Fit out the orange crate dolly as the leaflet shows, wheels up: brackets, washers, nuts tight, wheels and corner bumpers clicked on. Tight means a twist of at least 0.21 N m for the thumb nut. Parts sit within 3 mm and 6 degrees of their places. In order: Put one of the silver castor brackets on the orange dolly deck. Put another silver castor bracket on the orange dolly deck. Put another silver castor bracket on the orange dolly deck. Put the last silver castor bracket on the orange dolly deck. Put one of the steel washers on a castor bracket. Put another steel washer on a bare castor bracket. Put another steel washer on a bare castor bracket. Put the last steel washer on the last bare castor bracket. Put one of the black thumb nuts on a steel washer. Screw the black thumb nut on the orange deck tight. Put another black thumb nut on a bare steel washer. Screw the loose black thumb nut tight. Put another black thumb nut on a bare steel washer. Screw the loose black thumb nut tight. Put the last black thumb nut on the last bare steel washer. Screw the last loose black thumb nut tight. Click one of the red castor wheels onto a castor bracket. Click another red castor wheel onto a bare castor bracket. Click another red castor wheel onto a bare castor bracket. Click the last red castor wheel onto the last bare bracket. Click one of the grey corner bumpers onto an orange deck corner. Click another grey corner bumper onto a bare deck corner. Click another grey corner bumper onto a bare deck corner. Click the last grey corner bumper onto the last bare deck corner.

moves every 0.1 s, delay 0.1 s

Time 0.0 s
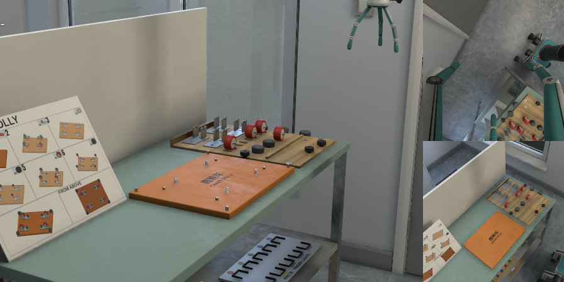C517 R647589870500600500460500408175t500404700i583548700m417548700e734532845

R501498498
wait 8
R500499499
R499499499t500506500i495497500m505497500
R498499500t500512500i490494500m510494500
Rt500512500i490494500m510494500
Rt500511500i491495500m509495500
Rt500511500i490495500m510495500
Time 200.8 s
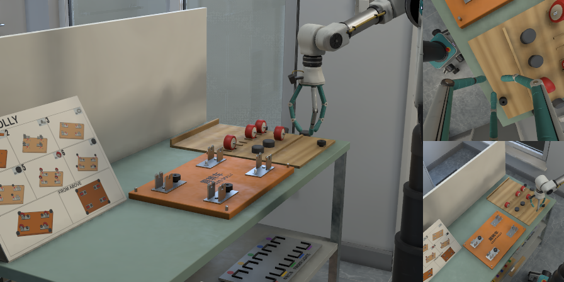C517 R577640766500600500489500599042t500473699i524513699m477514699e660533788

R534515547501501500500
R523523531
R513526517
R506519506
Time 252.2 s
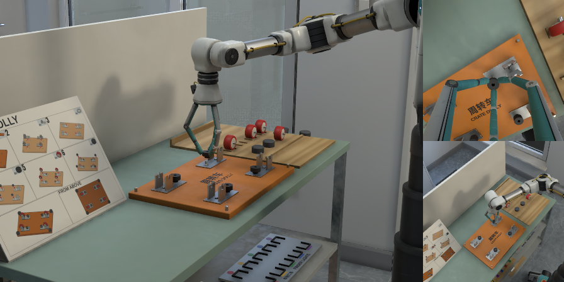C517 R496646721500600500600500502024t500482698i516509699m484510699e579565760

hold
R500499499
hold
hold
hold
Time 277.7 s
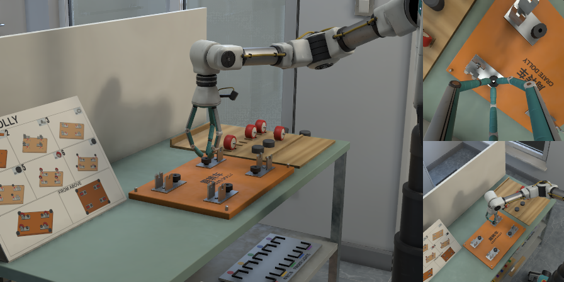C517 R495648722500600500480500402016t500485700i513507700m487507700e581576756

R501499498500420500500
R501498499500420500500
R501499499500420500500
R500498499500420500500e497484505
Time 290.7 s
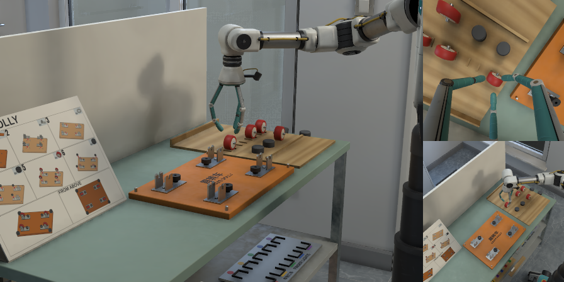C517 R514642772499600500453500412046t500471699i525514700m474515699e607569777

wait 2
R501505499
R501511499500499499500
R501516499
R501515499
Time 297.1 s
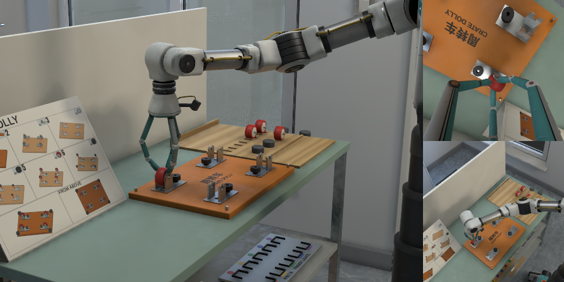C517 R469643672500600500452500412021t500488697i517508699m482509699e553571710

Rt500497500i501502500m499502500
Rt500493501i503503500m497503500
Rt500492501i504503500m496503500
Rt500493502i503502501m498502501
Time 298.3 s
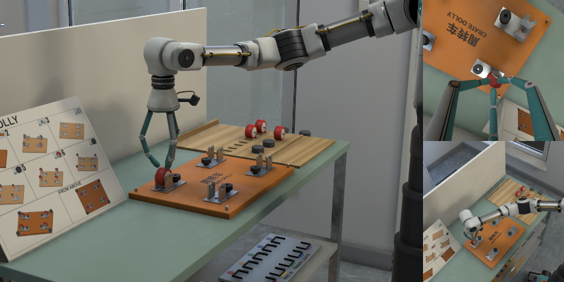C517 R469639671500600500452500412015t500487699i513507700m487507700e553569710

Rt500501500i498499500m501499500
Rt500502499i497498499m503498499
Rt500509498i490494497m510494497
Rt500500501i499500500m501500500
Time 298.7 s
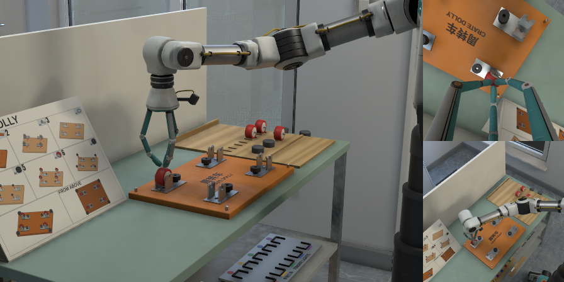C517 R468639670500600500452500412004t500491699i507504699m493504699e552569709

Rt500504499i494497498m505497498
Rt500498501i502501501m498501501
R501500499m498501501
R500504499
R500508499
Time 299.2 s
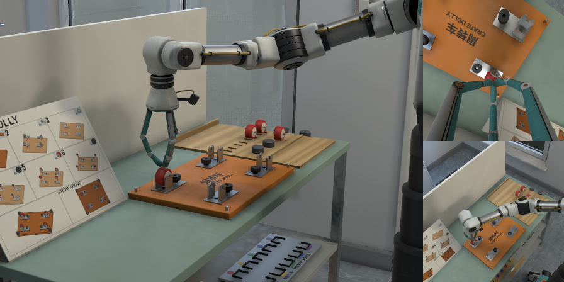C517 R468639670500600500452500412003t500491700i507504699m493504699e552569709

R500513499i501501500
R501515499
R502520500i501501501m499501501
R502524501
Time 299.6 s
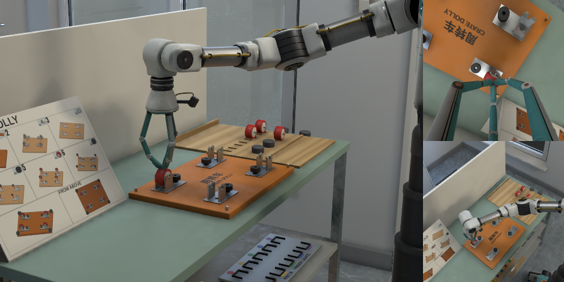C517 R468640670499600500452499412004t500491699i507504698m493504698e552569707

R501525501t500504499i497499500m504498500
R501524501t500507498i493497498m507496498
R501515501t500505499i495498499m505498499
R501505501t500498500i502501501m498501501
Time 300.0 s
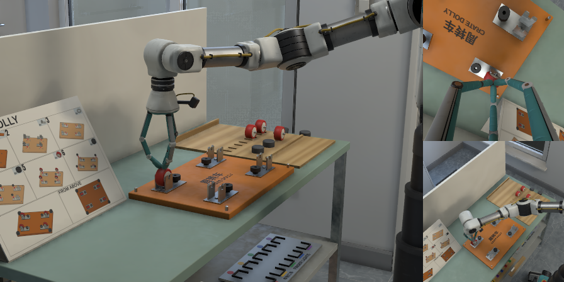C517 R468641670499600500452500412001t500492698i505503697m495503697e552569706

R501498500t500488502i512506503m489506503
R501493500t500481502i518510503m482510503
R502492499t500485501i521512503m479512503
Rt500494500m487507501
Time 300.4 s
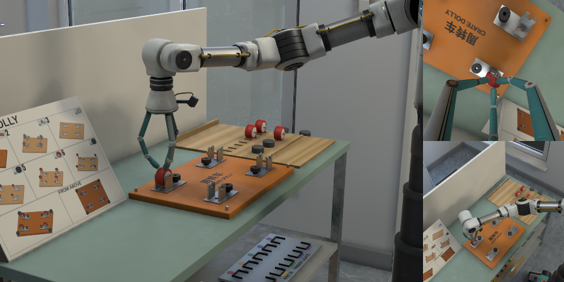C517 R468640670500600500452500412030t500477700i518510699m482510699e552569707

Ri502501500m498501500
R502497500t500501500i497498500m503498500
R503499501i496498500
R504501503
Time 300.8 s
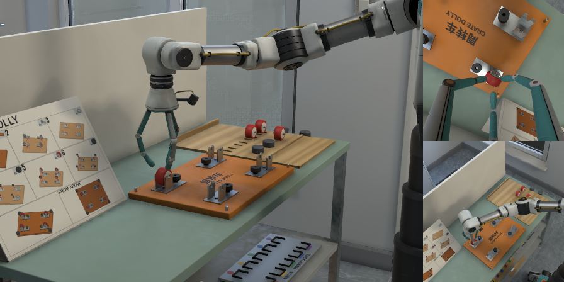C517 R468639670500600500452500412039t500474700i523513699m477513699e552569708

R505502504
R504504504
R503508502
R502511501
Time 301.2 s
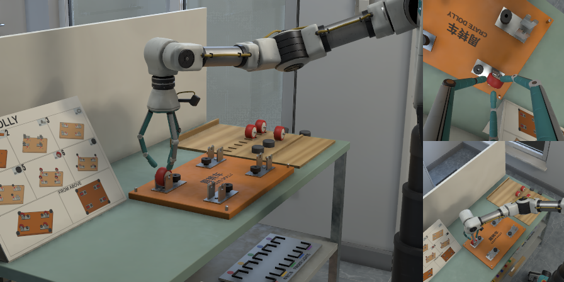C517 R469641672500600500452500412037t500475700i522513699m478512699e553570710

R502509500
hold
hold
hold
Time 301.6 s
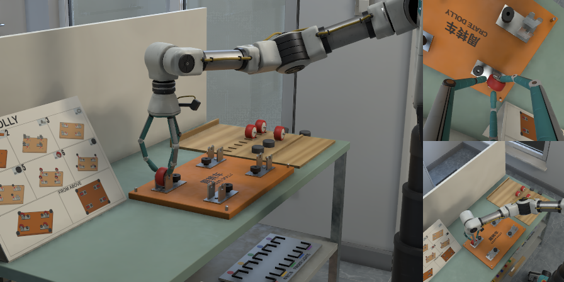C517 R469643672500600500452500412037t500475700i522513699m478512699e554571710

Rt500505500i496498500m504498500
hold
Rt500505500i496498500m504498500
Rt500501500i499499500m501499500
Rt500505498i494496498m506496498
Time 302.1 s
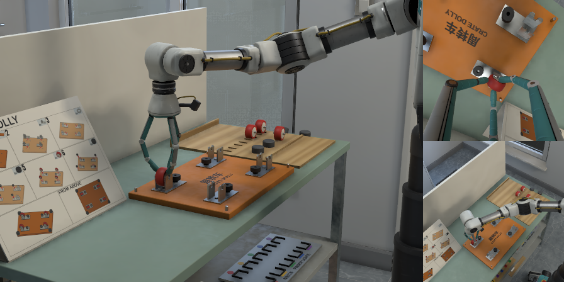C517 R469643672500600500452500412028t500480700i518511700m482510700e554572710

Rt500510497i487492496m513493496
Rt500514495i481489493m519490493
hold
Rt500508497i482491493m518491493
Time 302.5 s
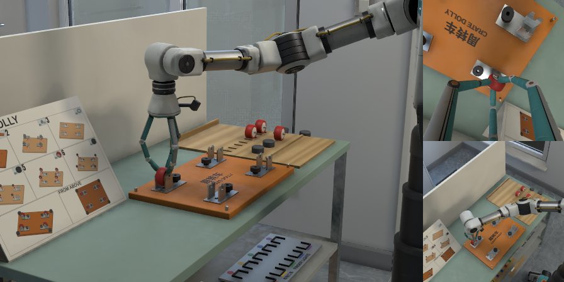C517 R469643672500600500452500412019t500488696i516508699m484508699e554572710

Rt500506498i481491493
Rm519491493
R501497499
R501496499i481492493m519492493
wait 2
Rt500503500i490496497m510496497
Rt500499500i499500500m501500500
Ri501500500m499500500
Rt500498500i501501500m499501500
Rt500497500i501501499m498501499
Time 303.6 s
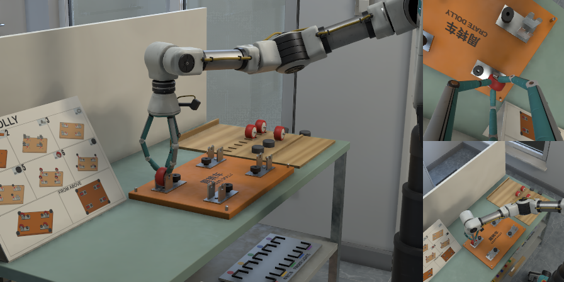C517 R469643672500600500452500412022t500488696i518509700m483508699e554571710

Rt500497500i502501499
Rt500491501i505504500m495503500
Rt500490502i504503501m496504501
Rt500492502
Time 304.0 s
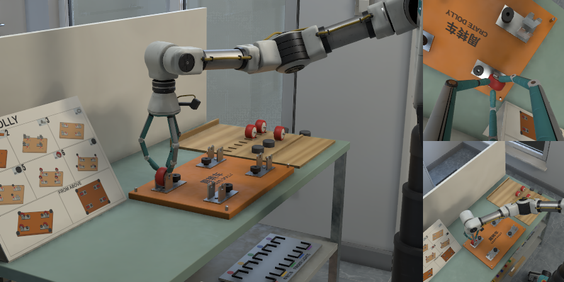C517 R469642672500600500452500412029t500483697i521511699m480510699e553571710

Rt500496501i500501500
R503494502t500498501i500501500
R505484507e501494512
R511480520t500497501i502502500m497502500e506496527
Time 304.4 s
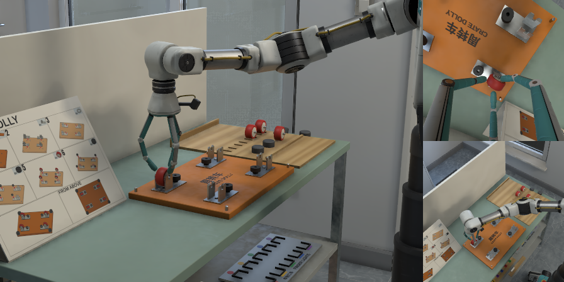C517 R469642672500600500452500412039t500474699i523513700m477513700e554571710

R519482537t500497500e514500544
R527488552i502501500
R532494561
R535497566
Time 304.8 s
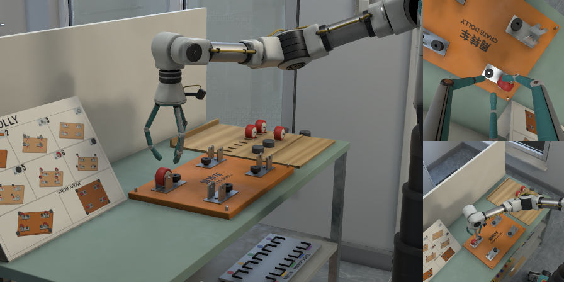C517 R474637682499600500452500412045t500471699i525515700m475515700e557571722

R535498567
R535498567
R535498567
R535499567
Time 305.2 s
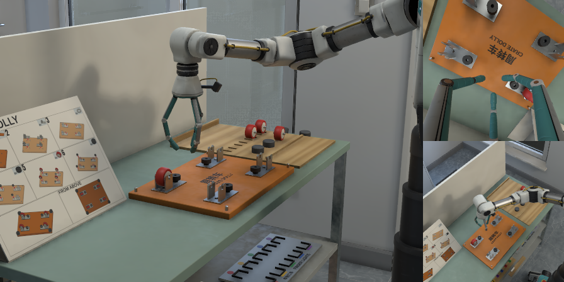C517 R484637704499600500452500412046t500471699i525515700m475515700e568574742

R535498567
R534498567e542493544
R534498567500500500500
R534499567
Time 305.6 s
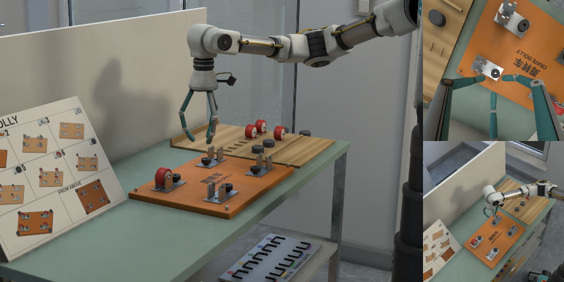C517 R494637726500600500452500412046t500471699i525515700m475515700e581574757

R535499567
R535498567
R535498567
R535498568
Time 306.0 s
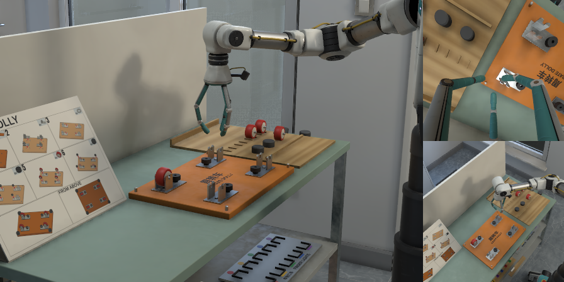C517 R504637748499600499452499412046t500471699i525515700m475515700e594571769

R534498567
R534498567
R535498567
R535498568500499500500
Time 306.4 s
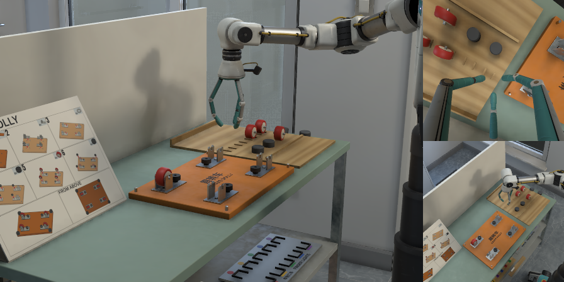C517 R515637770500600499452499412046t500471699i525515700m475515700e607567777

R535499568e529483514
R534500566
R532501563
R527507551
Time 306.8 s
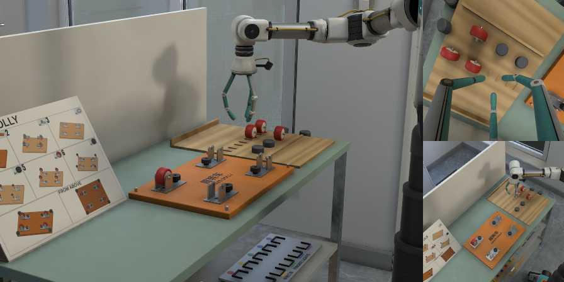C517 R525637792500600499453499412046t500471699i525515700m474515700e617562782

R518514534
R511515518
R505511507
hold
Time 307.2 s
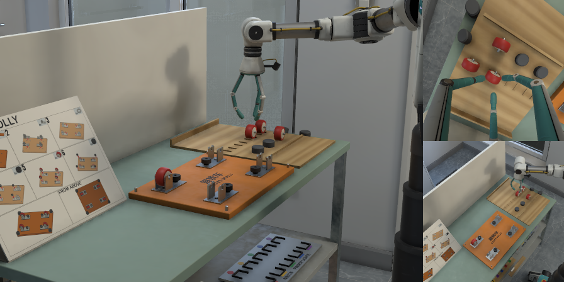C517 R532641806500600499453499412046t500471699i525515700m474515700e622561784

R501500499
hold
hold
hold
hold
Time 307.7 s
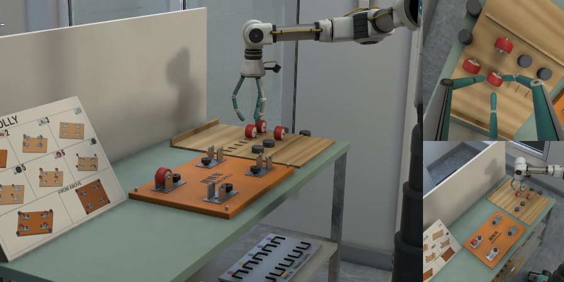C517 R532642807500600499453499412046t500471699i525515700m475515700e622561784

R501505498501500500500
R500511497
R501516497501499499500
R501515498
R501511499
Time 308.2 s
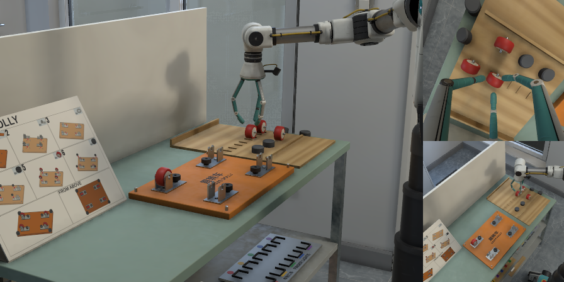C517 R532645807500600500453500412046t500471699i525515700m474515700e621563783

R501505499
hold
hold
Rt500502500i497498500m503498500
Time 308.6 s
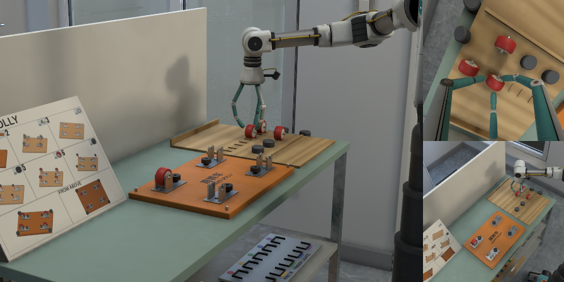C517 R532648807501600500454501411046t500471699i525515700m474515700e621564783

Rt500508500i492496500m507496500
Rt500503500i499499500m501499500
Rt500505499i493496498m507496498
Rt500502500i498499500m502499500
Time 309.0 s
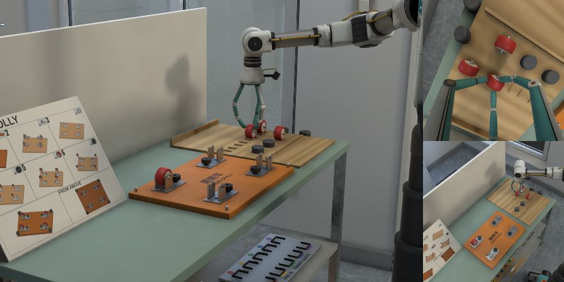C517 R532648807501600500454501411036t500476699i521512700m478512700e621564783

Rt500504500i496498500m504498500
Rt500503501i501501501m503498501
Rt500501500i499499500m501499500
Rt500505498i491495497m508495497
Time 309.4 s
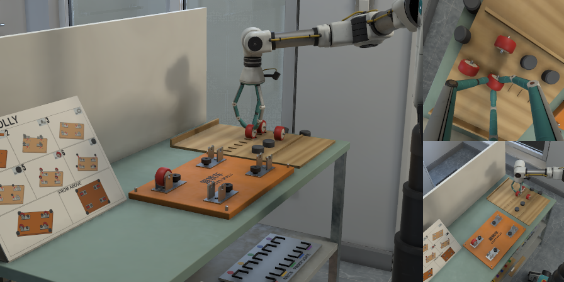C517 R532648807501600500454501411028t500480700i519511700m482510700e621564783

Rt500510496i485491494m514492494
Rt500507498i488494496m512494496
Rt500506498i486494496m514495496
R500497497i485496496m515496496
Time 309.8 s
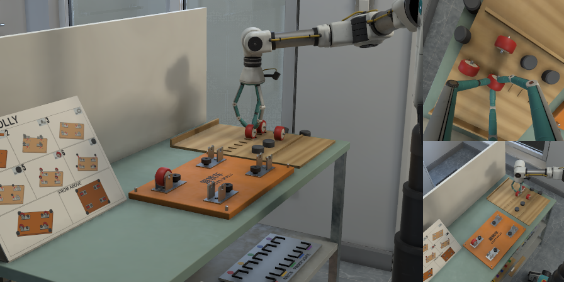C517 R532648807501600500454501411021t500485697i517507698m483507698e621564783

R498489492m515496495
R495481484t500505499i484496495m516495495
R487477468
R481478452i482495494m517495494
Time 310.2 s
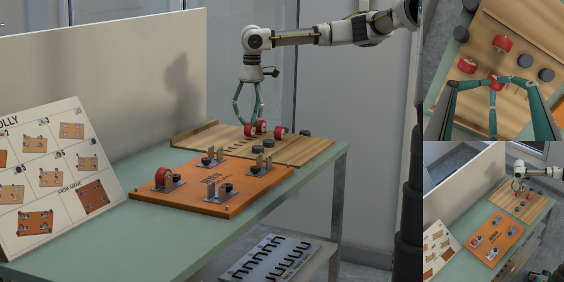C517 R531645804500600500454501411020t500487697i516507699m484507699e621563783

R475481439t500504499i481495494m519495494
R472483432t500506498i479494492m521494492e478507492
R471484430i478494492m522494492e474508490
R471484429m523494492e471508488
